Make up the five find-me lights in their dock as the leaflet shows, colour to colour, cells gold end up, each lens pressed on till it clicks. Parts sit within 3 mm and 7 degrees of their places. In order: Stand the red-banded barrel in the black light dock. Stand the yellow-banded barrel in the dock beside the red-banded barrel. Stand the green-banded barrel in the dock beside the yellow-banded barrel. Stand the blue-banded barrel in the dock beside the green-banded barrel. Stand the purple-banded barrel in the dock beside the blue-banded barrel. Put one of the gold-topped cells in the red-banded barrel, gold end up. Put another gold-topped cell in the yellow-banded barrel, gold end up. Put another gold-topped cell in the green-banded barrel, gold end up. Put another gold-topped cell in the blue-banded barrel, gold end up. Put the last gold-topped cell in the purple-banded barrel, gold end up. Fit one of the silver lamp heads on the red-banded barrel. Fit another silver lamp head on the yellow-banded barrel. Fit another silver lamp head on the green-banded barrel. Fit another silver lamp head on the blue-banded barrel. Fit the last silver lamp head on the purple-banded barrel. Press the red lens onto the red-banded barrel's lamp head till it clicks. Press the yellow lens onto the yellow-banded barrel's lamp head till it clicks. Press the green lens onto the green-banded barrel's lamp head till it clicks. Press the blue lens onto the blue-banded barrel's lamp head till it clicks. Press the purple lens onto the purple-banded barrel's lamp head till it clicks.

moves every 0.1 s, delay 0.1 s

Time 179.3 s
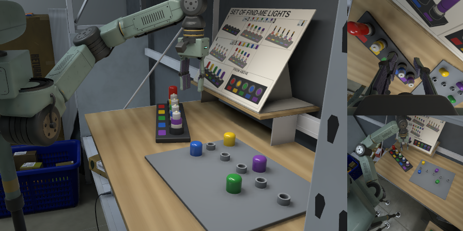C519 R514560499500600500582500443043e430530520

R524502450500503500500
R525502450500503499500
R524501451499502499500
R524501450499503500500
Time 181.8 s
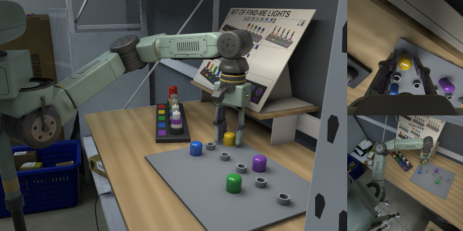C519 R536584454500600500577500437043e462535505

hold
hold
R500500500500500500479
hold
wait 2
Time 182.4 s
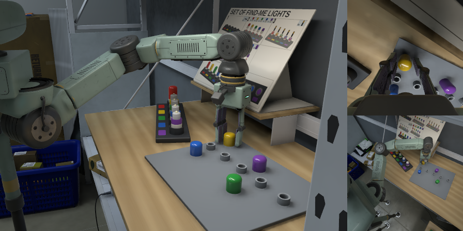C519 R536584454500600500577500437038e462535505

hold
hold
hold
hold
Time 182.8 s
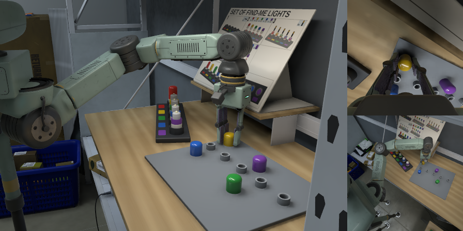C519 R536584454500600500577500437030e462535505

R500495500
R500487500
R500475500
R500463500
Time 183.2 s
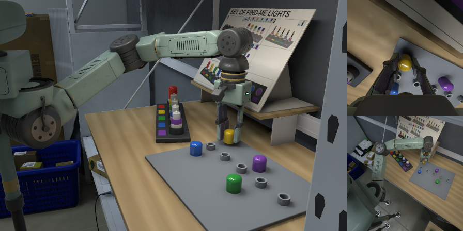C519 R536581454500600500577500437030e462535505

R498456502
R496455506
R490463517
R482474532
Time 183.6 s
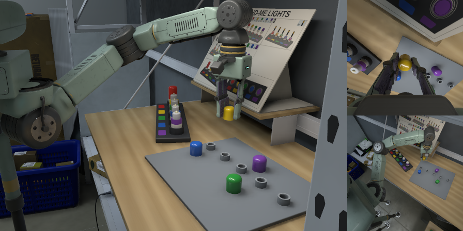C519 R534562457500600500577500437030e460527502

R475487544
R472493548
R470495550e461501524
R470496549e462501521
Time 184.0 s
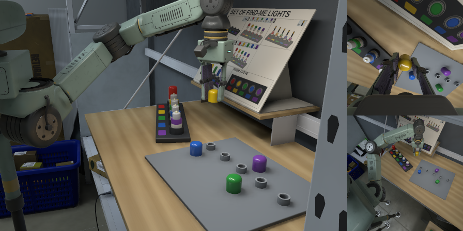C519 R523558475501600499577499437030e446526512

R470496550
R471496549
R471497549
R471497549
